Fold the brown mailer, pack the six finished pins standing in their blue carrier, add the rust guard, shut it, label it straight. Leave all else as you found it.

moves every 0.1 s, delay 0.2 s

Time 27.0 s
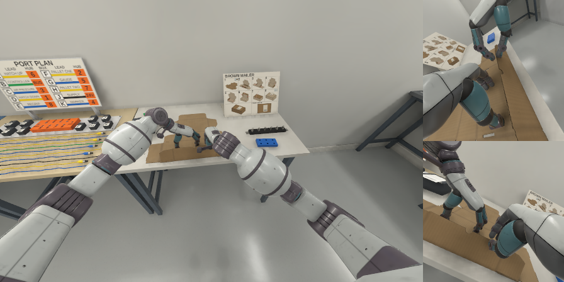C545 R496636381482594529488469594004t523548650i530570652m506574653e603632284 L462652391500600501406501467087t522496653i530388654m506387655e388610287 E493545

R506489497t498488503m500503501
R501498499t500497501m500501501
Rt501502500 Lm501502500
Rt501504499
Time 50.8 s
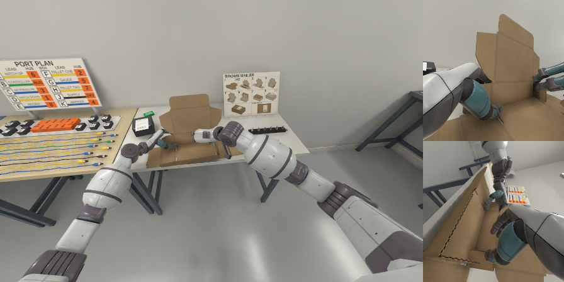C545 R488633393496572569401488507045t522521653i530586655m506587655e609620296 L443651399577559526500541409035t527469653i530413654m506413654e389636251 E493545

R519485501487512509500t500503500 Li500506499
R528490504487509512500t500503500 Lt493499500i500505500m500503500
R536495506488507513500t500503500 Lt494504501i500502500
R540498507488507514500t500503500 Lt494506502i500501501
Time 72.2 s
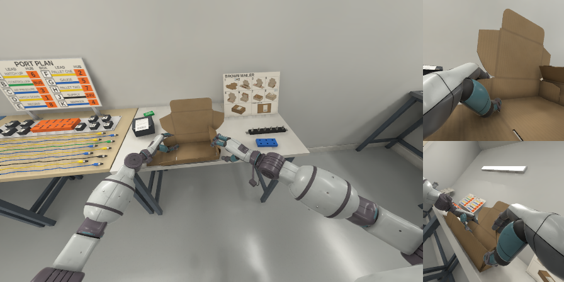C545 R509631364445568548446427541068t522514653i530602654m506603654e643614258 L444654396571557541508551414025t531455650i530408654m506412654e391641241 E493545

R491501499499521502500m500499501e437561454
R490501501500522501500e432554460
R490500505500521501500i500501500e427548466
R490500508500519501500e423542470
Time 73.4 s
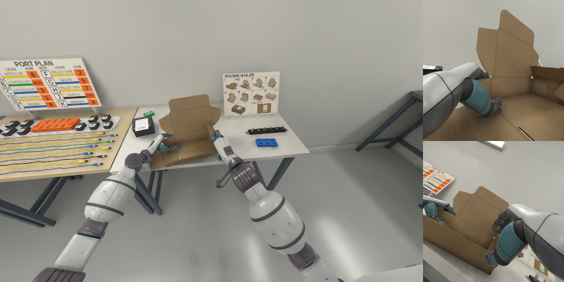C545 R503631372471567569476426562069t522514653i530604654m505602654e594653235 L445654396571557541509551415025t532456650i530408654m506412654e391641241 E493545

Ri500498501
hold
Ri500498500
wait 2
R504502500502493501500t500497500i500501500m500504501
R508502499505486502500i500503500m500505501
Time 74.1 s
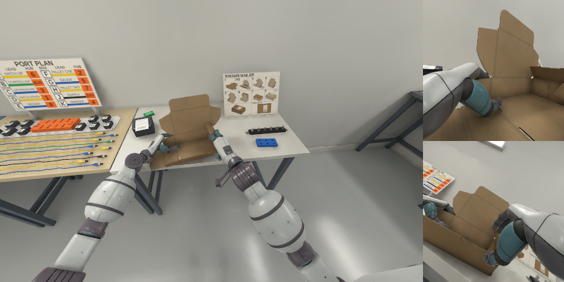C545 R503631372471567569476426562068t522514653i530603655m506602654e593653235 L445654396571557541509551415025t532456650i530408654m506412654e391641241 E493545

R513502500507482503500m500504500
R513503500506481503500
R512503502504480502500t500496500i500504500m500504499 L501510499
R512503505502481501500i500503500
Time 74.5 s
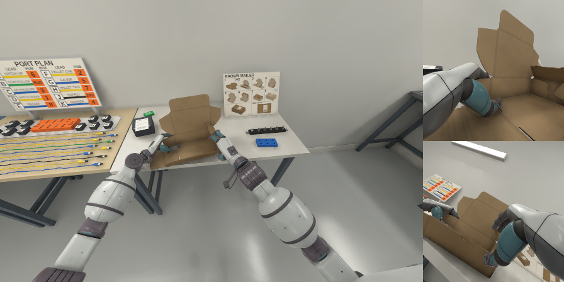C545 R506631372457561567467421551074t521511653i530605655m506607655e616642241 L444654396571557541509551414025t532456650i530407654m506412654e391641241 E493545

R513505509500483499500m500503500
R512506511498485497500
R511505513496487496500t500501500i500499500m500501500
R506503514493494495500t500504500m500498500
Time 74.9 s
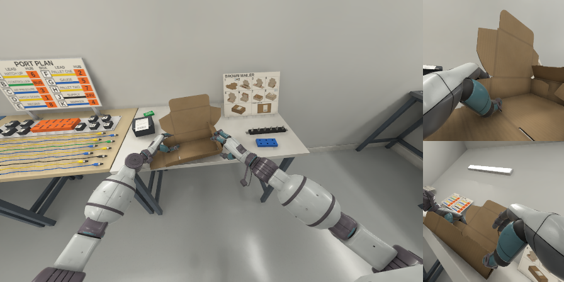C545 R509632373443558558458419540081t521508653i530608655m506611654e634625253 L445654396571557541509551414025t532456650i530407654m506412654e391641241 E493545

R501500515492501494500t500507500i500497500m500497500
R495498514492503494500
R494497515494503495500
R495498515497501497500t500501500
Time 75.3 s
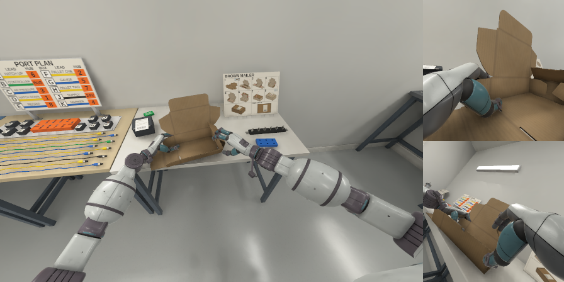C545 R511633377442566549449424541077t522511653i530607655m506610654e643608268 L445654396571557541509551414026t533456650i530407654m506412654e391641241 E493545

R495499514
hold
R498501504t500497500i500499500m500495500
Rm500493500
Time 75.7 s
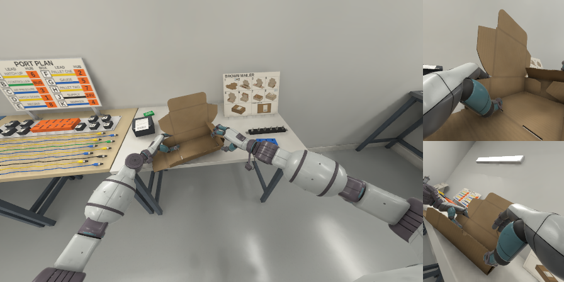C545 R509631383446570547447429546072t522515653i530605655m506609654e642603276 L445654396571557541509551415026t533456650i530407654m506412654e391641241 E493545

Rm500493500
Rm500495500
hold
R500501501497496503500
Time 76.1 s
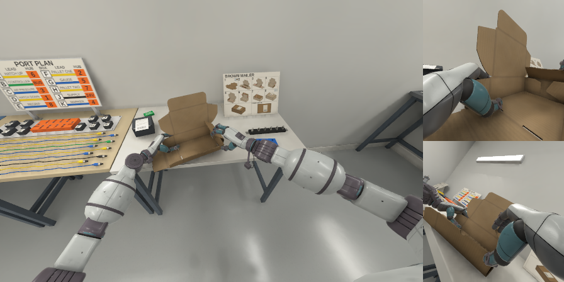C545 R509631383446570547447429546072t521512653i530605655m506604654e642603276 L445654396571557541509551414026t533456650i530407654m506412654e391641241 E493545

R502500502493492506500m500499500
R504499505491489509500e511453529
R505499504489488510500e506456529
R504500504488487510500m500501500e501464527
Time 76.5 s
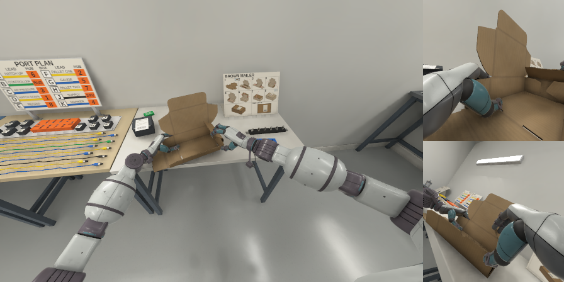C545 R509631383439569539448428546071t522512653i530604655m506602654e644593283 L445654396571557542509551415026t533456650i530407654m506412654e391641241 E493545

R504500504488486510500e496470525
R503501504488486510500m500501500 Le501501499
R503500504488486510500m500501500
R502502504487489508500t500502500i500498500m500499500
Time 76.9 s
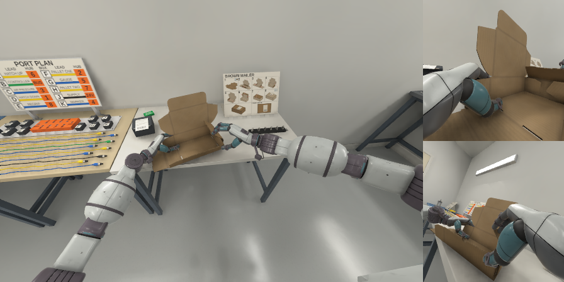C545 R510630383424563516450428548072t522512653i530604655m506603654e643581293 L445654396571557541509551414026t533456650i530407654m506412654e391641241 E493545

R501500506487495504500t500505500i500497500m500498500
R499499506487501498500t500512499i500493499m500495499
R499499507486506493500t501519498i500489499m500493499
R498499508486508490500t500497500i500502500m500501500
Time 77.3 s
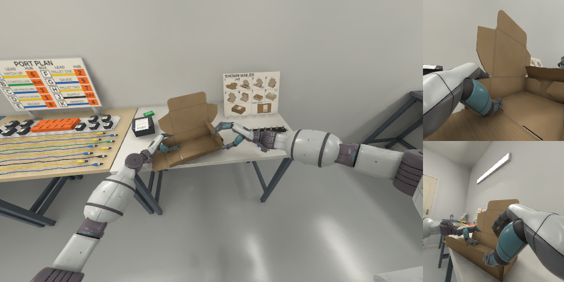C545 R511629384418557497451432554067t522515653i530602655m506602654e640576299 L445654396571557541509551414026t534456650i530407654m506412654e390641241 E493545

R497500508486509489500
R498500507488508490500t499488501i500507501m500504501
Ri500502500m500502501
hold
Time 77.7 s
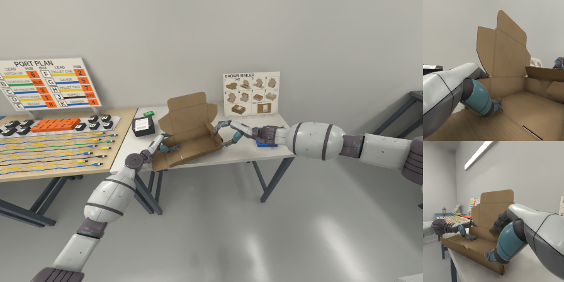C545 R510629386425566493450451572065t522516653i530602655m506602654e641565303 L445654396571557541509551414026t534456650i530407654m506412654e391641241 E493545

R500502501500500499500
hold
hold
hold
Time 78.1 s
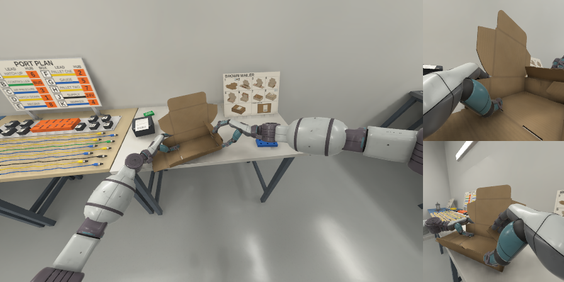C545 R511629387427568493451455574069t521514653i530602655m506603655e641563303 L445654396571557541509551414026t533456650i530407654m506412654e390641241 E493545

R499503502505500504500m500499500
R499505502510500507500e501534487
R501509501512499509500e500541484
R501506502511499509500e498538486
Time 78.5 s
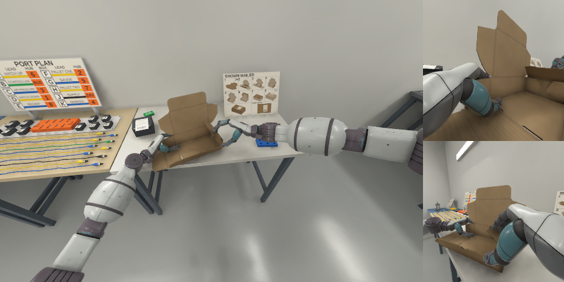C545 R511629387425566496452450572069t521514653i530603655m506603655e642569301 L445654396571557541509551414026t534456650i530407654m506412654e391641241 E493545

R499506505 L501510498501498501500
R496503508 L501510497501495501500
R495499511500500500500 L501510497501494502500
R495501510499500499500 L501510497501493502500
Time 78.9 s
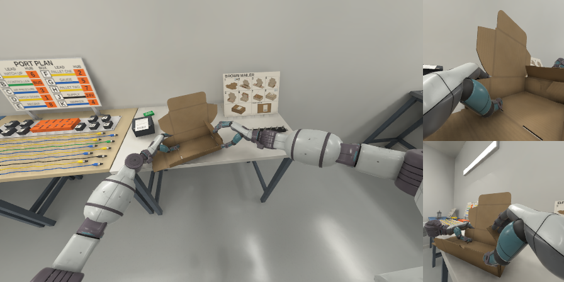C545 R511631388420560502456438565069t522513653i530603655m506603655e641578297 L444654396571557542510551415026t534456650i530407654m506412654e390641240 E493545

R495500510498501499500m500500499 L501510497502493502500
R495501509498501498500 L502509497502493502500e512509487
R497501507t499501500 L502509497502493501500
Ri500499500 L501509497502493501500
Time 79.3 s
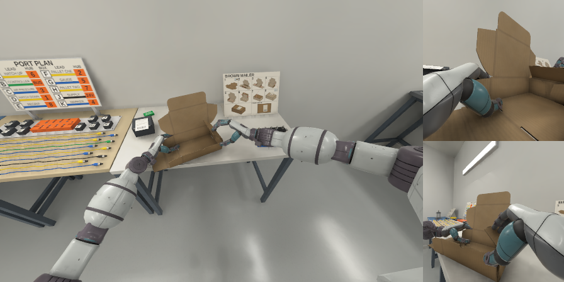C545 R509630392420560502456439566069t522513653i530603655m506602655e639578300 L444654396566557550518552417026t534456650i530407654m506412654e391642237 E493545

hold
hold
Le497499498
Rt500502499
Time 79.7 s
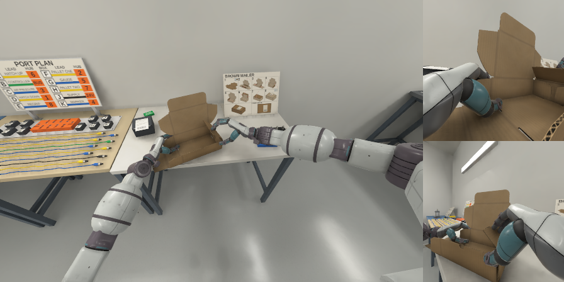C545 R508631393421561502456440567069t521513653i530603655m506602654e637577302 L444654395561556556525554419026t533457650i530407654m506412654e399648233 E493545

R499501501501500499500
R499500500504504495500
R497500499508508491500m500500501 L501510499500500502500
R496499497511510488500 L501510499
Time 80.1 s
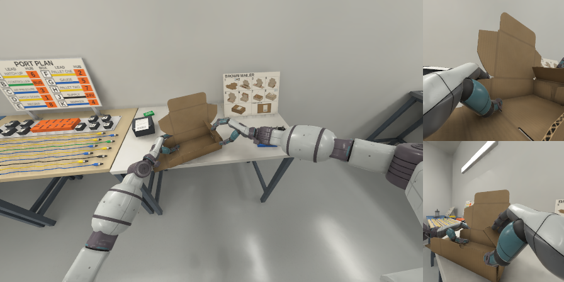C545 R508631393421562503455440566068t521514653i530602655m506602654e638577301 L444654395561556556525554420026t533457650i530408654m506412654e400648233 E493545

R496500496512510488500
R496499497512511488500t499501501
R496501498511511488500
R496500498511511488500
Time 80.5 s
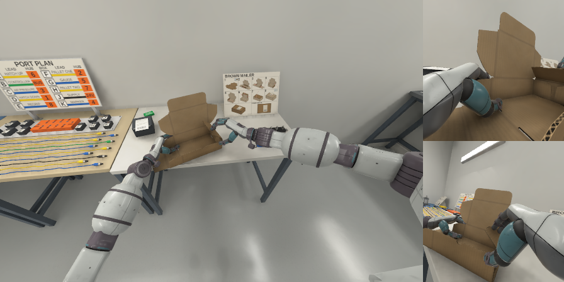C545 R508630392434572523454438563068t521514653i530602655m506602655e641585294 L444654395561556556525554420026t533457650i530408654m506412654e400648233 E493545

R496501499512511487500
R496501498512511487500
R496501499511510488500e490523493
R495501499508508488500t499500500e492511501
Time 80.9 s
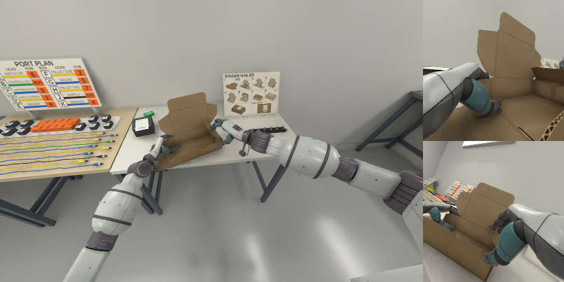C545 R507630392453576544453436561068t521514654i530602655m506602655e639597287 L444654395561556556525554420026t533457650i530408654m506412654e400648233 E493545

R495502501504505488500t500500499
R495503503497499489500e496484519
R494505505489494490500e498473525 Le495498499
R495505507485491491500i501500500e496468528
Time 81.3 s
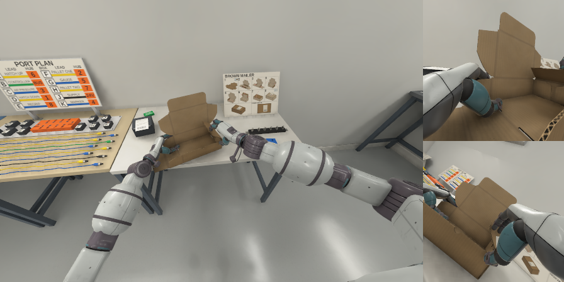C545 R507630392470578554448439560068t521514653i530602655m506602655e636597290 L444654395561556556525554420026t533457650i530408654m506412654e400648233 E493545

R495505506484491490500t500500501e494468529
R495506506484491490500e491466531
R495507505485492490500
R496503504490495493500
